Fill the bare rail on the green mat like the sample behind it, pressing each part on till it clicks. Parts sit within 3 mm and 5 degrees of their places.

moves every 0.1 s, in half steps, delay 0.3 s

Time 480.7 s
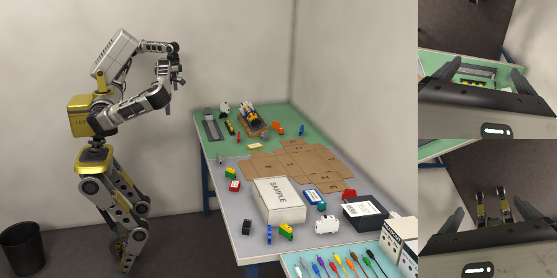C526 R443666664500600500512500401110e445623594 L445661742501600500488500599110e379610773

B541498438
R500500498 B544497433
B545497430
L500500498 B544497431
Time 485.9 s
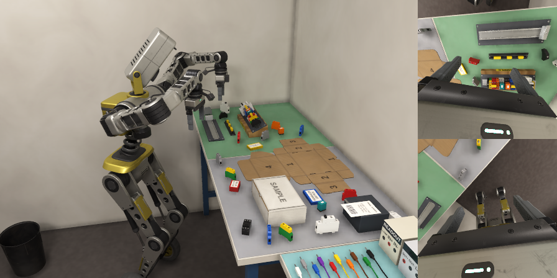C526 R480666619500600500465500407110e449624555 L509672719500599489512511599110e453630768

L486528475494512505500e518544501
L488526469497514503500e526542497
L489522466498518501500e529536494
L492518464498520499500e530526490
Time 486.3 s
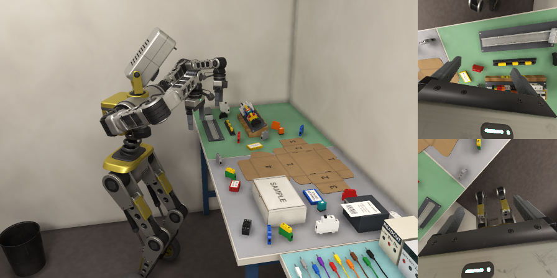C526 R480666619500600500465500407110e449623555 L505680715495599484520517596110e456643771

L491516466501520498500e531522488
L493512469503518497500e531520486
L493508469505518497500e532516484
Re500496500 L494504469505518497500e532506484
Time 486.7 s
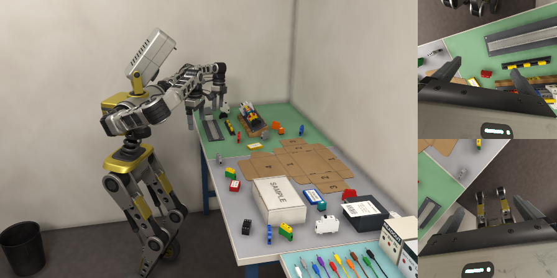C526 R480666619500600500464500407110e449624555 L503684708493598484533518593110e461649770

L495504474506518495500e527502485
Re499500502 L495502476506518493500e527498485
L495500480507516496500e526496483
Re499498502 L497498482508514494500e521492485
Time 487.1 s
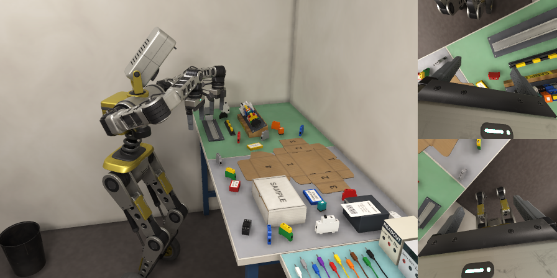C526 R480666619500600500464500407110e449623555 L502685702493599488545513588110e468652766

L496500486508512494500e517490486
L499498489506508495500e514492489
L498498491505508497500e510492493
L498498493505508497500
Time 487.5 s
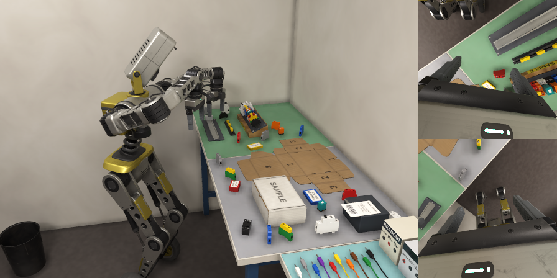C526 R480666619500600500465500407110e448623555 L501685697497600495556506583110e473651763

L499498496503506497500
hold
L500500500501500498500
hold
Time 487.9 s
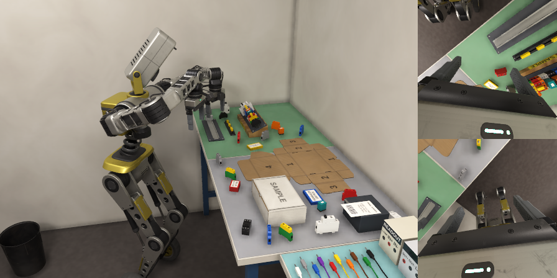C526 R480666619500600500465500407110e448623555 L501685695499600499561501579110e476649761

hold
R481512465500512500500 L507508462500484500500
R462524430500524500500 L514516425500466500468
R451532404500530500500 L515522398502456501500e577492423
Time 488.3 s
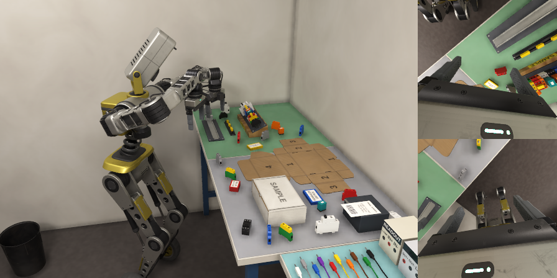C526 R480666619500600500465500407110e448623555 L501685695500600500562500579110e477649761

R447534397500534500500 L518526391502450501500e576492410
R443536396500536500500 L518526389500446500500e568496403
R444538394499536502500 L519526387498446499500e557498398
R444536394499536502500 L519524385498448499500
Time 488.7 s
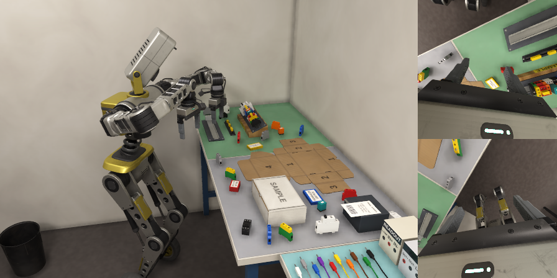C526 R471672600501600500445501417110e434628538 L505690675500600501534499594078e493648745

R444534394500536500500 L519524385500448500500
R443534396500534500500 L519526387500446500500
R444534398499534502500 L519526387499446498500
R453530413498530501500 L519528387499446498500
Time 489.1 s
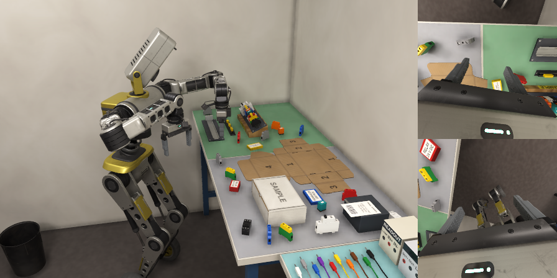C526 R459680576501600501424501435110e409638525 L510695650499600501494499600078e505648721

R463524433498522501500 L521526385498446499500
R482512463500512500500 L521526385498448499500e490502385
R495502488500504500500 L519526391498450499500
L518520409499456498500
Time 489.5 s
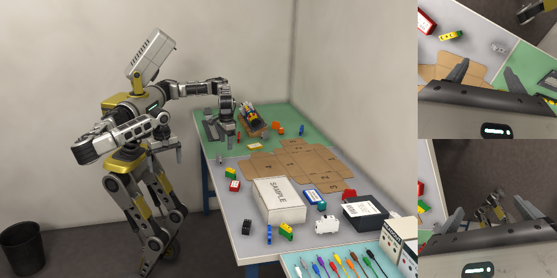C526 R449687558500600500412500452110e390646522 L514700628499600501459499591078e508650703

L514516431501466498500
L509508463498482499500
hold
R501500502 L502500501
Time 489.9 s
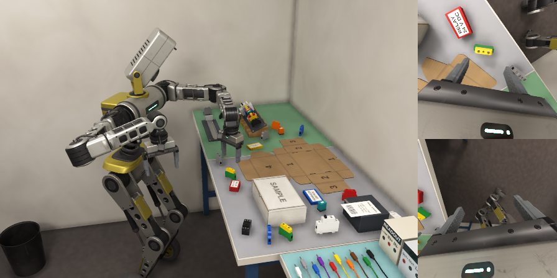C526 R448687555500600500411500455110e385648522 L518705606499600501430499571078e505651679

L500500500500500500500
hold
hold
L499526504
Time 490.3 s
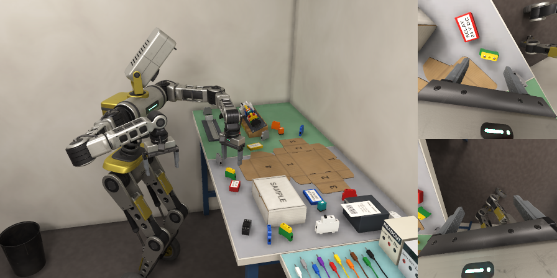C526 R448687555500600500411500455110e385647522 L519706603500600500426500568078e503652674

L496552507501498498500
L496568505
L499570502
L500562500
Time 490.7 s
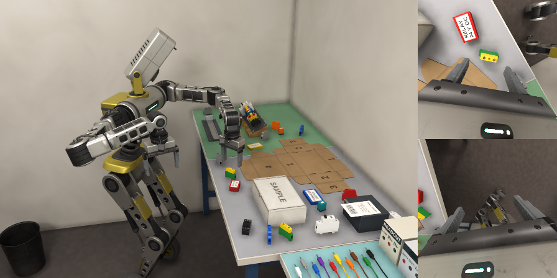C526 R448688555500600500411500455110e385648522 L518712604500600500426500567078e503655674

L500548500
L500524500
L500506500
L500500500
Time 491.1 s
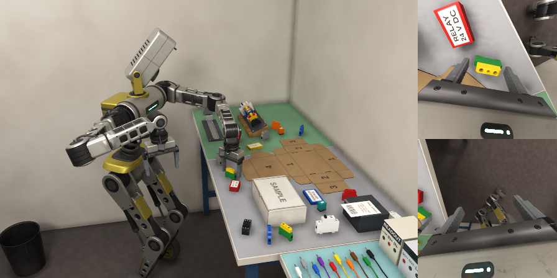C526 R448688555500600500411500455110e385648522 L518724604500600501426500567078e503661674

L500500500500500500460
L500500500500500500460
L500500500500500500460
L500500500500500500460
L500500500500500500490
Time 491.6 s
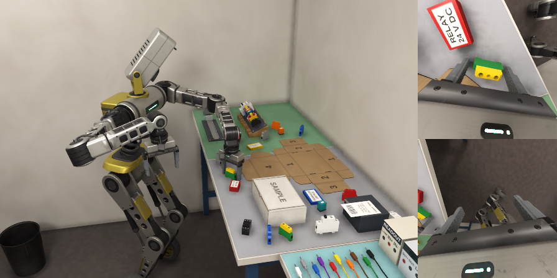C526 R448688555500600500411500455110e385648522 L518726604500600500426500567055e502663674

L500500500500500500490
L500500500500500500490
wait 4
L498460506e507470512
L497422516
L494408542
L491416566500504500500
L491440581500518500500
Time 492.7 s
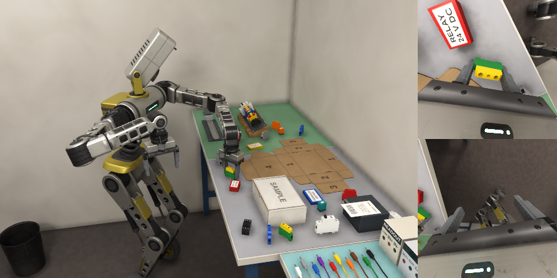C526 R448688555500600500411500455110e385648522 L518723605500600500426500567055e503660675

L489468588502534501500
L486488590501550502500
L487496594501560502500e503492590
L486502606502560501500
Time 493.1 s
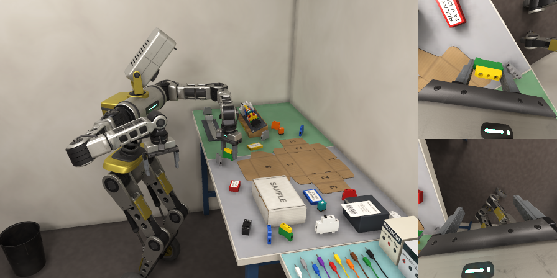C526 R448687555500600500411500455110e385647522 L516705617501600500430501571055e507652689

L485502616502554501500
L483502622502550501500
L483500622502548501500
L483500622502548501500
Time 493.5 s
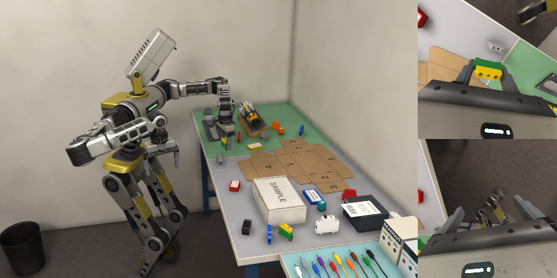C526 R448688555500600500411500455110e385647522 L512704642501600500469500595055e506651717

L483502622502548501500
L483502622502548501500
L484500620501548502500
L483500620501550502500
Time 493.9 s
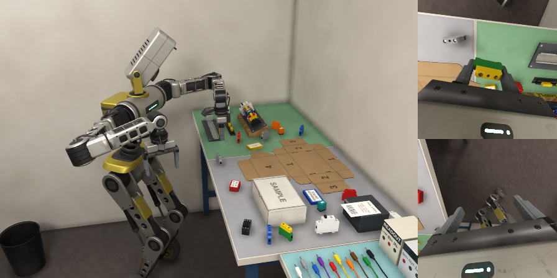C526 R448688555500600500411500455110e385647522 L508704665502600500501500600055e498652737

L483502622502550501500
L483502622500548500500
L483500622500548500500
Re500498500 L483500620502548501500e379504544
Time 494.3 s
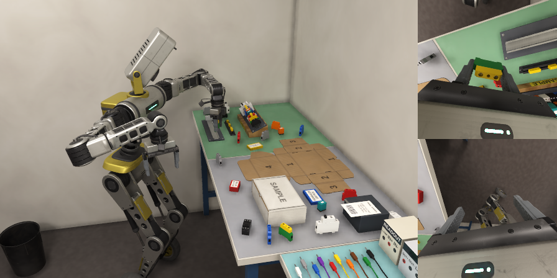C526 R448688555500600500411500455110e385647522 L503704692501600500538500593055e478652760

L483500620502548501500e383506528
L485500621500548500500e389508517
L485500616502552501500e405506510
L486500596502564499500e431504501
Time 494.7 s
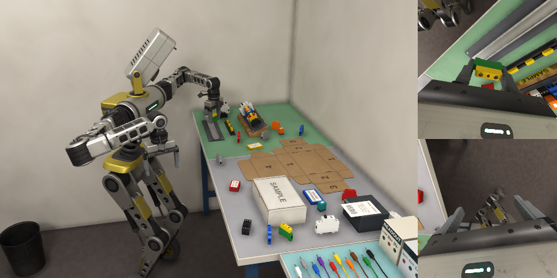C526 R448688555500600500411500455110e385647522 L499704719501600499568500573055e450652773

L490502578502572501500e446502501
L489508586502550501500e455498497
L487518600502522501500e454500495
L488532584e464504496
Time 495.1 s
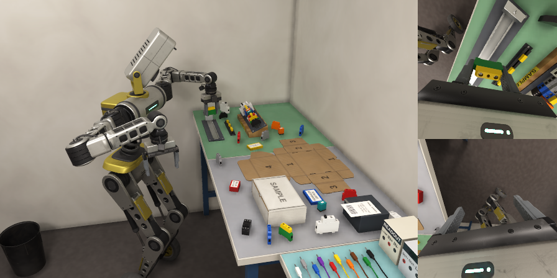C526 R448688555500600500411500455110e385647522 L495704743501600499592499539055e429654775

L493540552
L497528524
hold
hold
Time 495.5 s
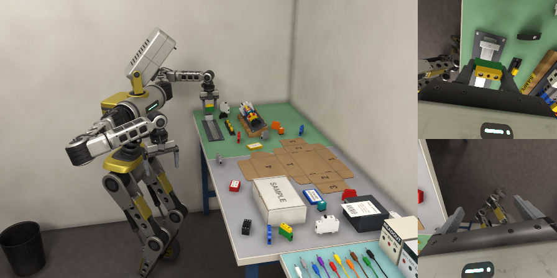C526 R448688555500600500411500455110e385647523 L491709764500600499599500517055e419654773

hold
L501506490
L501516484
L500528487
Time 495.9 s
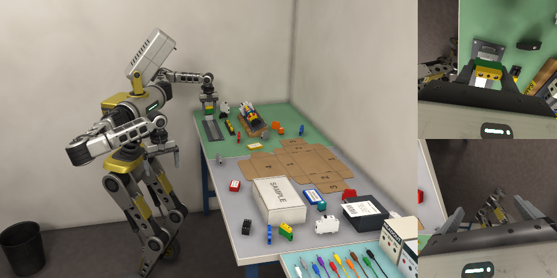C526 R448687555500600500411500455110e385647522 L491712766501600500599499517055e419654773

L499538496
L499542502
L499540504
L499532502e500508500
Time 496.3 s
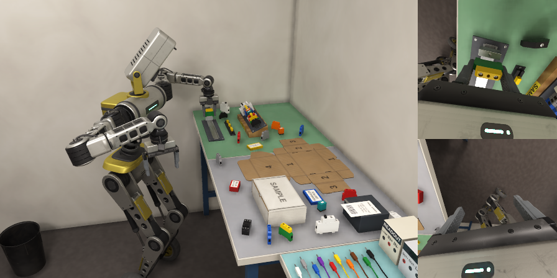C526 R448687555500600500411500455110e385647522 L491718763500600500599500517055e420654774

L500526500
L501524498
L501532498
L501532498
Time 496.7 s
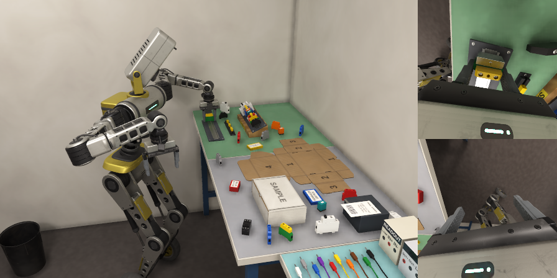C526 R448687555500600500411500455110e385647522 L491724764501600500599499517055e421655774

hold
hold
hold
L501514498
L501498498
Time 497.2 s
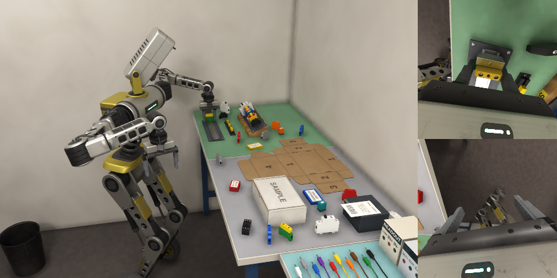C526 R447688555500600500411500455110e385647523 L491724764501600501599499517055e421655774

L501496498
hold
hold
hold
L501496498498500499514
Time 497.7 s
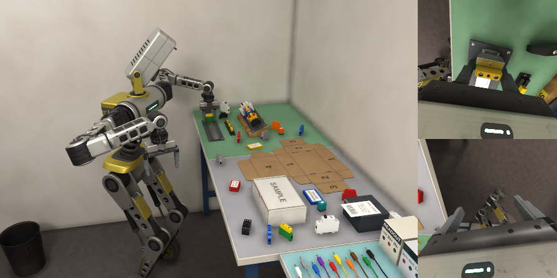C526 R448688555500600500411500455110e385647522 L491724764501600500599499517055e420655774

hold
hold
hold
L500480500
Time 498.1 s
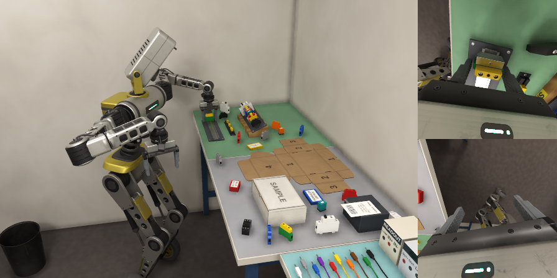C526 R448687555500600500411500455110e385647522 L491723764501600500599499517069e421654774

L500446500e490502499
L507420510500500500523e500500500
L520412531e516494503
L531428544500486500500e528494504
